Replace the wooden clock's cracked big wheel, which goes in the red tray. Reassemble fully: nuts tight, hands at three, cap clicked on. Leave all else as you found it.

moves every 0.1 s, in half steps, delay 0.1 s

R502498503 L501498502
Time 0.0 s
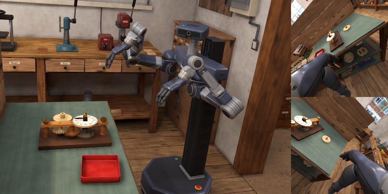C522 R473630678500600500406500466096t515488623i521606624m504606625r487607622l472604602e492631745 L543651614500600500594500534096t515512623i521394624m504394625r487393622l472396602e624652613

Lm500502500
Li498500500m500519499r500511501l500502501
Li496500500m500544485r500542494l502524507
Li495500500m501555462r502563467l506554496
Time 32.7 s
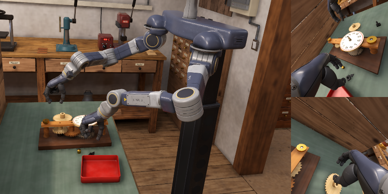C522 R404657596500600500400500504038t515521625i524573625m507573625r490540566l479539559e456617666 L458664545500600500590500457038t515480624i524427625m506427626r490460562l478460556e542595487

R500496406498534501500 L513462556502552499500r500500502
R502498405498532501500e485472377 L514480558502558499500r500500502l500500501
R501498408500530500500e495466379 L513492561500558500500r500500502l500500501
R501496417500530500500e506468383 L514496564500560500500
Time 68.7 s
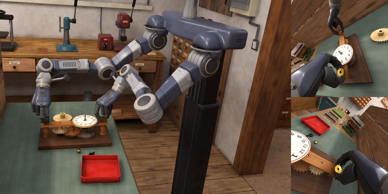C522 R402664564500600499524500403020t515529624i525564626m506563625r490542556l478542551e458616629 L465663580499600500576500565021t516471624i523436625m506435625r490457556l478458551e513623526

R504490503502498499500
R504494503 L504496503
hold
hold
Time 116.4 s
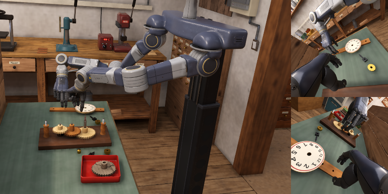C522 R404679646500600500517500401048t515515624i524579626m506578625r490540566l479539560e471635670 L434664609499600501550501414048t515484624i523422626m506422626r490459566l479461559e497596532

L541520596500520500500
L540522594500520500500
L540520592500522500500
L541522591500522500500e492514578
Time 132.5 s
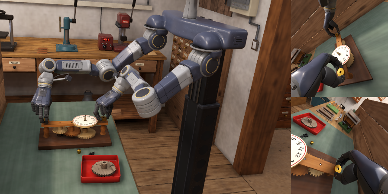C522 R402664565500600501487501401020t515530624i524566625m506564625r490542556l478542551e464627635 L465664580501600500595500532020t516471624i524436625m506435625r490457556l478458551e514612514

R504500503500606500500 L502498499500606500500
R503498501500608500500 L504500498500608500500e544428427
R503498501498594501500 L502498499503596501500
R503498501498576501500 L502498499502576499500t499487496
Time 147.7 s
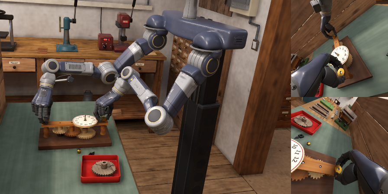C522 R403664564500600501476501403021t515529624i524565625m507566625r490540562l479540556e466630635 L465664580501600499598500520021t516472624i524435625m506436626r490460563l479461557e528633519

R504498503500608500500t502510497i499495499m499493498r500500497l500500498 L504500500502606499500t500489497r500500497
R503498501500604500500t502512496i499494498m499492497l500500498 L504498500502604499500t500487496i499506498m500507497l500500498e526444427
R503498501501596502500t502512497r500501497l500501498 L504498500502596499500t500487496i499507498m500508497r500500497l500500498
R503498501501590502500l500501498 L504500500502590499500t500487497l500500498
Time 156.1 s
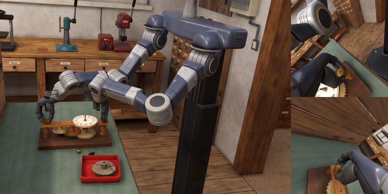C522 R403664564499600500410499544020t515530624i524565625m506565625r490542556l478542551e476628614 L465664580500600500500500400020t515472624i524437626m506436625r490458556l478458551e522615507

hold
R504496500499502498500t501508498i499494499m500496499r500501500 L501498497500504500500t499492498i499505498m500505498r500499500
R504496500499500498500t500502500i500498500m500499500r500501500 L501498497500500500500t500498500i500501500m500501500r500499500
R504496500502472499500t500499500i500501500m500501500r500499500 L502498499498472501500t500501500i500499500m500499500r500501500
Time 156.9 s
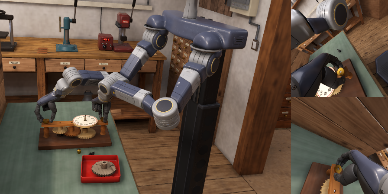C522 R404664564500600501400500492029t515526624i525569626m506570626r490542556l478542551e478637624 L465664579500600499551499414030t515476624i525432626m506431625r490458556l478458551e532619503

R502500504500410500500l500500501 L502498504500410500500i499496499m500498500r500501503l501502505
R500500504500410500500t500499500r500499502l500498502 L500500504500408500500i500499500r500501507l500501503
R499500503499404498500r500500503l500498503 L499500503500404500500r500501505l501502503
R501500502499398498500t500499500i499501499r500499503l500500503 L501498502498398501500r500500504l501502503
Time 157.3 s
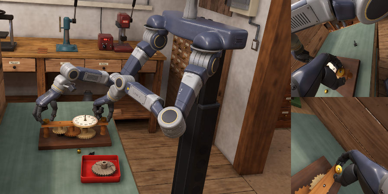C522 R404664564500600501428501430031t515524624i525570626m506571625r490541558l478540553e475638632 L465664580501600500594500466033t515477624i524429625m506429625r490460563l478460556e536629509

R499498503500394500500l501500503 L501498502498392501500r500500502l501501503
R500498504500390500500m501500501r500499505 L501500502498388501500r500500502e451532590
R502498504499396498500t500504500i500496500m501496500r500500507l501498505 L503502501497396499500t500496500i500505500m500505500l500499502
R503500501499414498500i500496500m500496500 L503502501497414499500
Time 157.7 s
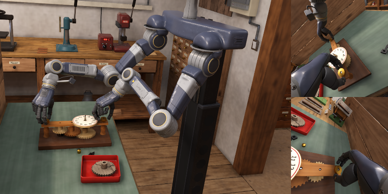C522 R403664564500600501499501400031t515524624i524570625m506570625r490540564l479540557e463626631 L465664580500600501590500543032t515477624i524430625m506430625r490460565l479461559e527637527

R504498498499440498500m500495500 L503502501497440499500i500505500m500505500
R504496500498470501500t500503500i500496500m500496500 L504502500499470498500t500501500i500505500m500505500
R504496500498490501500t500498500m500496500 L504500498500490500500i500505500m500505500
R506498499500496500500t500498500i500496500m499500500 L504500500500496500500i500505500m500500499
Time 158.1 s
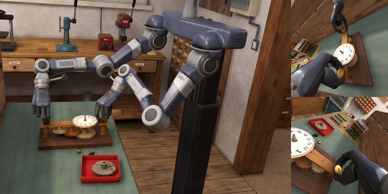C522 R403664564500600500527500404024t515526624i524566625m506565625r490541566l479539559e458616627 L465664580500600500574500567024t515475624i524436626m506436626r490460566l479461560e523638534

R504500500503512501500t500503500i499500500m500499500r500500499 L504500500500514500500t500496500i499501500m500502499e502494486
R504500503501542502500t501510498i499498499m500497498r500500498l500500499e520552530 L503500501500542500500t501491498i499503498m500504498r500500498l500500498
R504498503500566500500t501511498m500496498r500500497l501500497 L504498500500566500500t501487497i499505498m500506498r500500497
R507498501500586500500t501508498i500496499r500500497 L504498500500586500500t500491498m500504499l501500497e545492428
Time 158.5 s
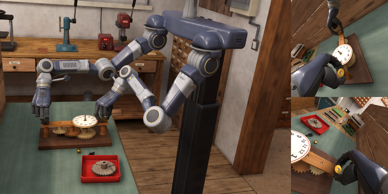C522 R403664564500600500501500400022t514528624i523565625m506565625r490541565l479539558e462625633 L465664580500600500590500544022t516473624i524436625m506437625r490460564l479461558e527637527

R506498499500600500500t502509498i500495499m500495499r500500497l501501497 L504498500500600500500r500500497
R506498499500606500500t503510498i499494499m500494498r500500497l501500497 L504498500500606500500t499492498r500500497l501499497e543466416
R506498499501606502500t503512497i499493498m500492497r500500497 L504500500500606500500t499490498i499507498m500506498
R506498499501602502500r500500497l500500498 L504500500502602499500t500489497m500506497r500500497l500500498
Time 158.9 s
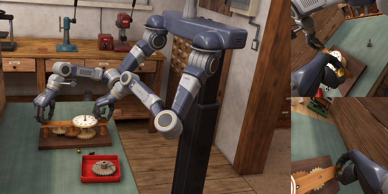C522 R403664564501600500431501428021t514529624i524565625m506565625r491540561l480539555e473637635 L465664580500600499595500469021t515472624i524436625m506437625r490460561l479460555e535630510

R506498499501598502500r499500497l500500498 L504500500502598499500l500500498
R504498498501596502500t504511497 L504498500502594499500i498508497r500499497l500500498
R504496498501592502500r500501498l500501498 L504498498502592499500l500499498
R504496500500590500500 L504498498500590500500
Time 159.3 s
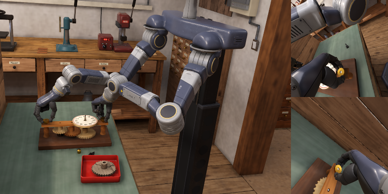C522 R403665564500600500400500490021t515529624i524565625m506565625r490540558l479540552e477637626 L465665580500600500552500415021t515471623i523435625m506437625r491459558l479460552e532619503

R504496498500586500500 L502498499500584500500i499509498r499499499l500499499
R505496497503576501500t502510497i499494498m500494498r500501499l500501500 L503498501502576499500t500492498i499508498m500506498
R505496497503552501500t501505499i499497499m500497499 L504496500502554499500t500496499i500504499m500503499
R504496498502526499500t500499500i500501500m500501500r500499500l500499500 L504496498499526498500t500501500i500499500m500499500r501501500
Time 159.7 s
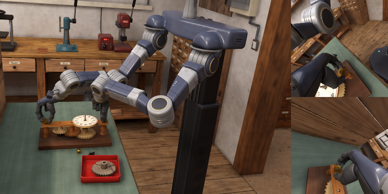C522 R403665564500600500409500542021t515529624i524565625m506565625r491542557l479541552e475629615 L465664580500600501502501400021t515472624i524435625m506436625r490458557l478459552e523616507

R504494500502486499500t500498500i500502500m500502500r500499501l500499500 L504498500497488499500t500501500i500498500m500498500l500501500e504496494
R504494500500448500500t500497500i500503500m500503500 L504498500499450498500t500503500i499497500m500497500
R505498502500426500500t500497500i500503500m500503500 L504498500500424500500t500503500i499497500m500497500
R504500503500416500500i500502500 L504498500500416500500i500498500
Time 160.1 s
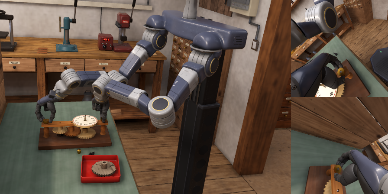C522 R403664564500600500401500514028t515526624i524569625m506569625r491541558l478540552e476634621 L465664579500600500531500405028t515474624i523431626m506432625r491459557l478460552e528617504

R503500501500414500500m500501499 L504498503500414500500t500501500
R501500502500414500500 L501500502500414500500m500501499
R499500503500414500500 L501500502500414500500
R499498503500410500500e476494537 L501498502498410501500m500500499r500500501l501500501
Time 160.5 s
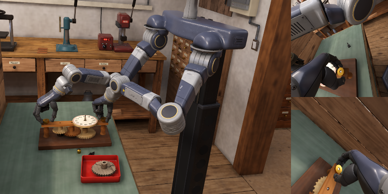C522 R403664564500600500413500451030t515525624i524570625m506570624r491541558l478540552e476639631 L466664580501600500582500442029t515475624i524430626m506432625r491459557l478460552e535624504

R502498504500402500500t500499500r500500501l501500501 L499498503498402501500m500498500r500500502
R502498504500396500500m500500501r500500502l500500503 L499498503498394501500l500500502e472548570
R502500504500394500500m500501501r499501504l500499503 L501500502500392500500i500499500r499500503l500500503
R499500503500394500500t500503500i500498500m500498500r499500507l500499507 L501500502498394501500t500499501i500504500m500502501r499500508l500501507e447526587
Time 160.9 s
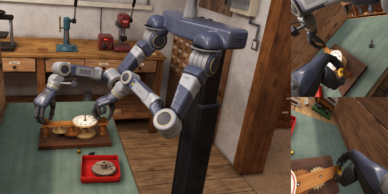C522 R403664564500600501470501405031t514524624i524570625m506570625r490541560l478540554e468632635 L465664580500600501599500515030t515475624i524430626m506430625r491459559l478460554e531634518

R501498502499406498500t501504500i500496500m500495500 L503502501497406499500t500497501i500506500m500504501
R502498499499424498500i500496500 L503500501497424499500
R506498499500454500500t500503500i500496500m500496500 L504502500497454499500t500496500i500506500m500505500r500500501
R506496499t500498500i500496500m500495500 Lt501500500i500501500m500506500
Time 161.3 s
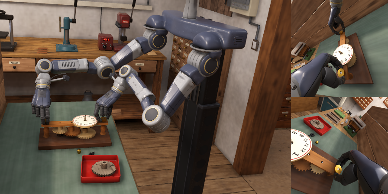C522 R403664564500600500524500403024t515527624i524566625m506566625r490541566l478539560e458616629 L465664580500600500577500564024t515473625i524435626m506434626r490459566l479461560e522636532

Ri500496500m500498500 L504500500500496500500m500506500
R504498500500500500500t500501500i499500500m500499500 Lt501495499i499504499m500501499
Rt500508499i499499500m500498499l501500499 Lt500490498i499507498m500502498r500500498l500500498
Rt501513497i499497499m500496498r500500497l501500498 Lt500488497i499508498m500503497r500500497l501500497
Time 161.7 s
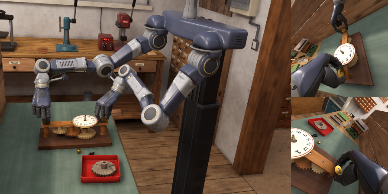C522 R403664564500600500526500403024t515526624i523564625m506564626r490541566l479539560e458616629 L465664580500600500575500566022t515473624i524436626m506436626r490460566l478461559e522636533

Rt501514497i500495499m500495498l501500497 Lm500504498r500500497
Rt501510498i500496499m500496498r500500497 Li499508498r500500497l501499497
R503498501500512500500r500500497l501501497 L503498501500514500500r500500497e503494483
R504498503500536500500 L503498501500542500500t501491498r500500497l500500498
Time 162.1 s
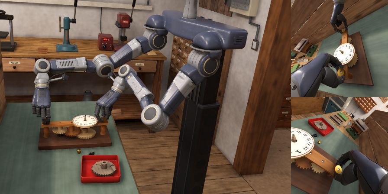C522 R403664564500600500522500402022t515527624i524564625m506564625r490541562l479539556e458617629 L465664580500600500578500563021t514472624i524436626m506436625r490460561l479460556e522636532

R502498504501562502500r500500497l500500498 L503498501500572500500r500500497l500500498
R504498503501584502500r500501497l500500498 L503498501500596500500e547484416
R504498503500598500500 L503500501500610500500r500499497l500499498
R503498501498600501500i499495498m499493498r500501497l500501498 L503500501500614500500t502489497i499509497m500505498l500499498e542454410
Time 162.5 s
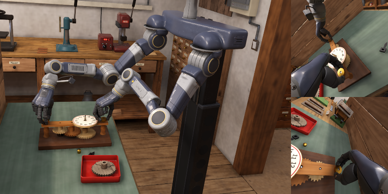C522 R403664564500600501465501406021t515529624i524564625m507566625r490541559l479540553e468633636 L465665580500600499600500501021t514472624i524436626m506436625r490459558l479460553e532633515

R501498502498596501500t501509497i499494498m499491497 L504498500502610499500t502487496i498510497m500506498
R501498502500588500500t501511497i499493498r500501498 L504500500502600499500t502486496r499499499l500499499
R502498504500582500500t501509497i499494498m500492497l500501499 L503500501502592499500i498511497l500499499
R502496504501580502500t500507498i499496499m500494498r500501499 L503498501500590500500r500499499
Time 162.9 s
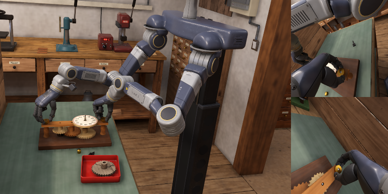C522 R403665564500600500415500448020t516529624i524563625m506565625r490542557l478541552e475638633 L465665580500600500573500432020t515471624i524435626m506436625r490458557l478458551e533620502

R502498504501578502500l500501499 L503498501500588500500r500499499
R502496504500576500500t500509498i498495499m500493498 L503498501500586500500
R502496504500572500500t500511497i498494498m500492497 L503498501499580498500
R504498503502562499500 L503498501499570498500
